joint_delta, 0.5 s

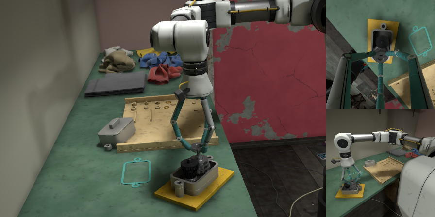R joints 93 6 -89 87 -91 91 -41, 453 145 113, 0 1 -100, 53 -85 -1, 37, tips 0 -24 199, 21 13 199, -23 13 199. Torso joints 313. Base. Camera 443 1108 608, 9 -93 -37, -99 -7 -8

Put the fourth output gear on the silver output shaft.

R491496490496488492485485t500510498i488492496m513491496 B500500500
